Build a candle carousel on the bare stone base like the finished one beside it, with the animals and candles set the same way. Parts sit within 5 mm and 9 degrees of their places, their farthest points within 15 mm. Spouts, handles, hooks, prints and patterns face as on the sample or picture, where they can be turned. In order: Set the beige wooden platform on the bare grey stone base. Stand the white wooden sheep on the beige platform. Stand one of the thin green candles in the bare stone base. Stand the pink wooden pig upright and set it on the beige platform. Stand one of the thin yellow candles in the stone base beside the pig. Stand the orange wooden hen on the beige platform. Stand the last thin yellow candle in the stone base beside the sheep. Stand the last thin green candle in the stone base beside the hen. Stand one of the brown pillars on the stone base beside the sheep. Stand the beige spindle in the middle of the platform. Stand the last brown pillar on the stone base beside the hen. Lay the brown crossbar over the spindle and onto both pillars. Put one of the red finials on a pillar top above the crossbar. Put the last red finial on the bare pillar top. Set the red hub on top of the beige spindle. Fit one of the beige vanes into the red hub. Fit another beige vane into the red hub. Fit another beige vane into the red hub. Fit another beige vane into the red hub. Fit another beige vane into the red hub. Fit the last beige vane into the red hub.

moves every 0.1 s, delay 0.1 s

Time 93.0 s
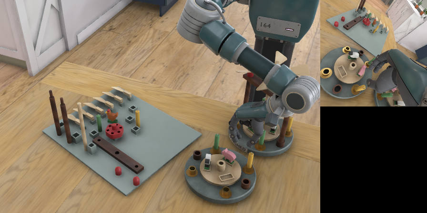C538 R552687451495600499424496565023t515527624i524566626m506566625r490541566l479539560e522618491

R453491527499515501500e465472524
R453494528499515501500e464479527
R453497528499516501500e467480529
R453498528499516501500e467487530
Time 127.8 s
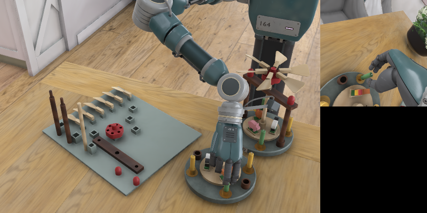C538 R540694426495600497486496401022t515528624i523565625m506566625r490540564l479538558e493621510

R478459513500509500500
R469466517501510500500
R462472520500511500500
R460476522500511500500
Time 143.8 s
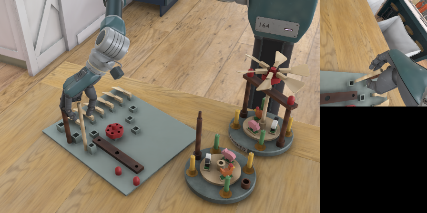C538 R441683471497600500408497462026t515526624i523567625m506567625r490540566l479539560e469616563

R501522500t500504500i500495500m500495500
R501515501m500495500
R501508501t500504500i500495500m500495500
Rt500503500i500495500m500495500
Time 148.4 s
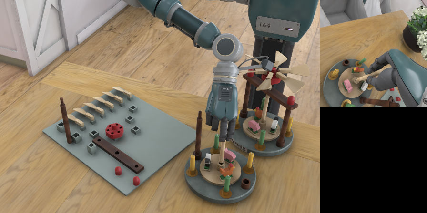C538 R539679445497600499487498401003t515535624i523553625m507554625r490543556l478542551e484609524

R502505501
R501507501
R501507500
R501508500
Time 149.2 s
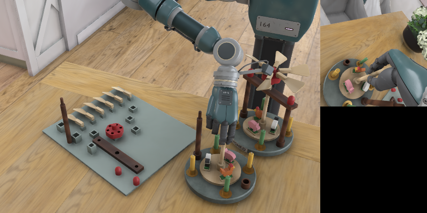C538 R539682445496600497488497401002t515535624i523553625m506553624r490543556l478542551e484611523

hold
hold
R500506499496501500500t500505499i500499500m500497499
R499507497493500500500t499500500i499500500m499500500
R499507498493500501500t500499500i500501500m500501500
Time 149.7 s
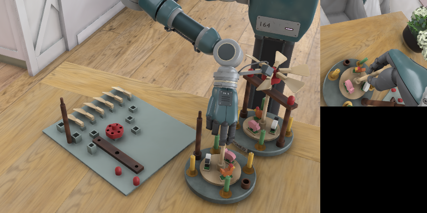C538 R539682445496600495487495401003t515535624i524552625m506553624r490543556l478542551e484612523

R500506498494500501500i500503500m500503500
R500506497494500501500t500501499i501503500m500504500
R500507498495500500500t500501499i500504500m500504500
R499508499497500500500t500496499i500512500m500511500r500498503l500498502
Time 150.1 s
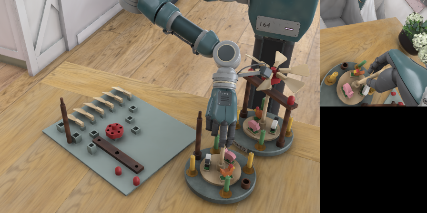C538 R539683444496599487488486402011t515528625i524554625m506555624r490543556l478542551e483615524

R499509499498500501500t500490500i500517501m500516501r500499503l500499502
R500510500t500488500i500516501m500515501r500497504l501498505
R501512501t500490500r500499505l500500504
R501513502t500498500l500499502
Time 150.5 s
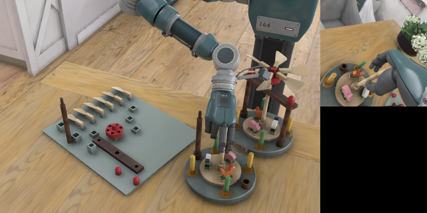C538 R538685443495599484488484402037t515519624i524571625m506571625r490541560l478540554e482616525

R501512502t500503500r500500504l500500502
R501512502t500504500r500500502
Rt500503500r500500502
Rl500500501
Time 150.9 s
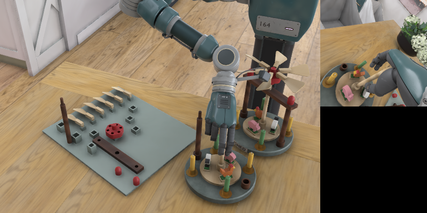C538 R539685443495598483488483402042t515518624i524574626m506574625r490540565l478540558e482617524

hold
Rl501500501
hold
hold
Rl500499501
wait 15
R500515501
R500518501501500499500
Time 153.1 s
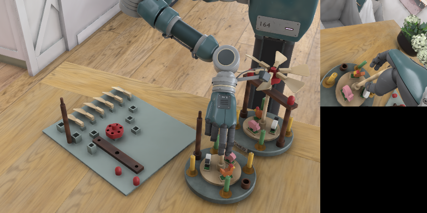C538 R538685442495598483488483402040t515519624i524574626m506574625r490540566l479539560e482617524

R500518502
hold
R500518502
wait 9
Rt500501501
hold
hold
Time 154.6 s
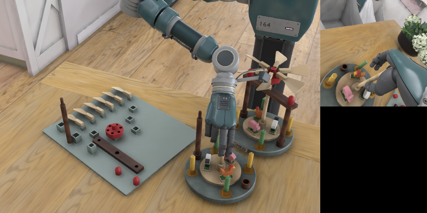C538 R539686442496599484488483402041t515519625i524574626m506574625r490540566l479539560e482618524

hold
Rt501501499
hold
hold
hold
Rt500502500
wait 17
Rt500502499
hold
hold
hold
Rt500502500
hold
hold
hold
R500499503t500502500
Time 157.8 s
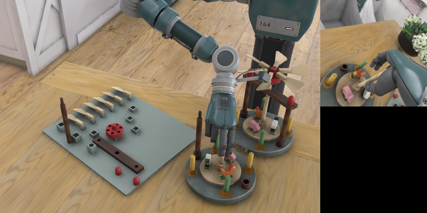C538 R539686442496599484488483402040t515519624i524574626m506574625r490540566l479539560e482618524

R500480503e497481508
R501461501t500500501e499471510
R502451502t500502500i500497500m500497500
R502453503t500504500i500494500m500495500
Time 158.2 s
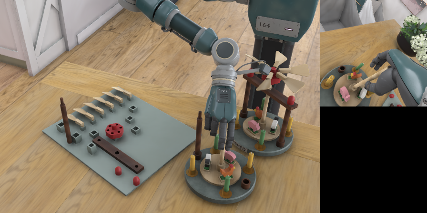C538 R538677442496599485488484402039t515521624i524574626m506574625r490540566l479539560e482611526

R500459502t500505500
R492469504501503500500t500504500i500498500m500499500
R481477507501506500500t500508499i500497499m500497499r500500498l500501498
R467484512501508500500t499500500i500499500m500499500r500500501l501500500
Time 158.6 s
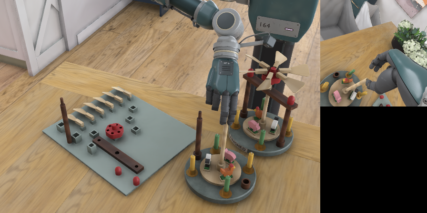C538 R537659443496599485486484402029t515525624i524569626m506570625r490540566l479539560e482602531

R458488515501510500500t500498500r500500501
R453493517502511500500i500501500r500500501l500500501e487499533
R453495516502511500500
R453497516502511500500
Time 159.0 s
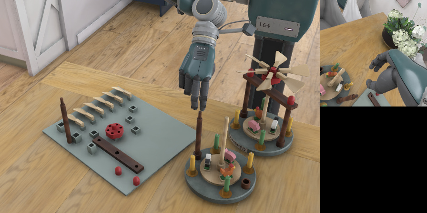C538 R519653449495599487472486405028t515525624i524568625m506569625r490540566l479539560e477601544

R452498516501510500500
R452499517501510500500
R452500517501511500500
R452501517502511499500e496506525
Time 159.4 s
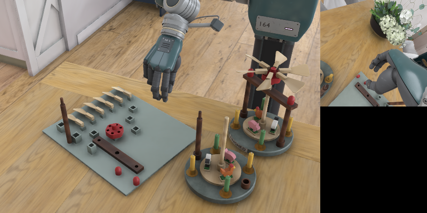C538 R497652457494599490457488410029t515525624i524568625m506569625r490540566l478539560e472605557

R453502516502511499500e497504524
R453502516501511500500
R452504517501510500500
R452505517501510499500
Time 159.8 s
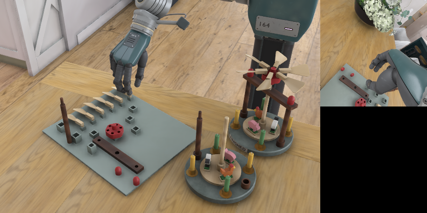C538 R476652464494600493443491418029t515525624i524568625m506569625r490540566l478539560e470608568

R453505517501511499500
R453507516501511500500
R453509516501511500500
R453510516501511499500e500503507
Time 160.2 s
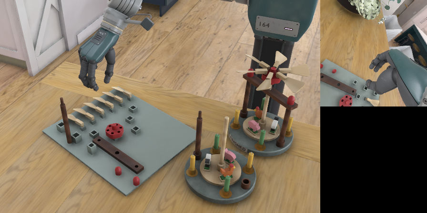C538 R454655472495600496431493428029t515525624i524568625m506569625r490540566l478539560e470612575

R454513516501510499500e500502505
R458517514501510500500
R464521513501510500500
R477521508500507500500
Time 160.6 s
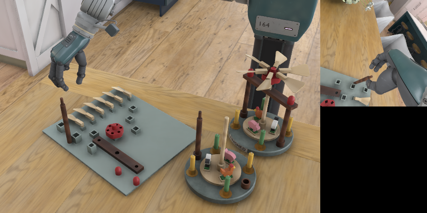C538 R434661479496600498420496440029t515525624i524568625m506569625r490540566l478539560e470614577

R490518504500504500500
R498510502500502500500
hold
hold
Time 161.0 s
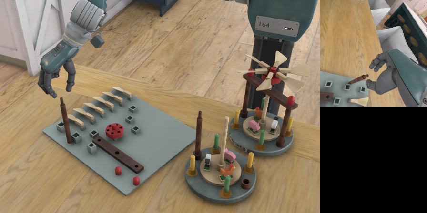C538 R427668481497600499416497446029t515525624i524568625m506569625r490540566l478539560e469616576

R501508500
R501517499
R501524499
R502527499
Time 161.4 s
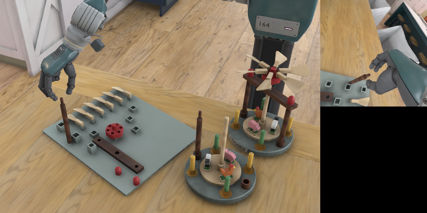C538 R427671481497600499416497446029t515525624i524568625m506569625r490540566l478539560e469617575

R502529500
R501530500499500500500
R501530500e500502496
R502528500t500503500i500498500m500498500
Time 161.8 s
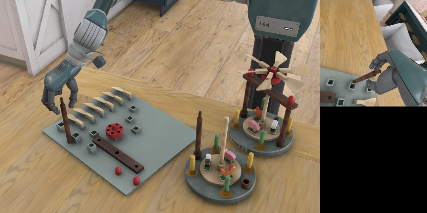C538 R427684481497600499416497446029t515525624i524568625m506569625r490540566l478539560e469620574

R502521500t500505500i500496500m500495500
R501516501
R501508501t500504500i500496500m500495500
Rt500504500i500496500m500495500
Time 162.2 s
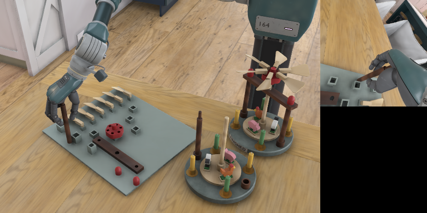C538 R427694480497600499416497446021t515529624i524565625m506565625r490540566l478539560e469621572

Ri500496500m500495500
Rt500504500i500496500m500495500
Rt500504500i500496500m500495500
Rt500502500i500496500m500498500
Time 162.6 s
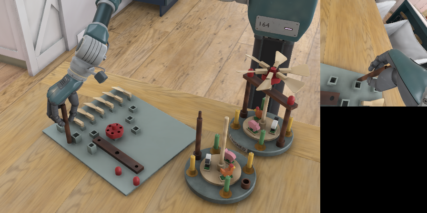C538 R427694480497600499416497446012t515533624i524560625m506559625r490540566l478539560e469621572

R501499501t500499500i500495500m500500499
R502489501500499500500i500495500
R504477500500497500500i500495500
R511464497500495501500t500505499i500499500m500498500
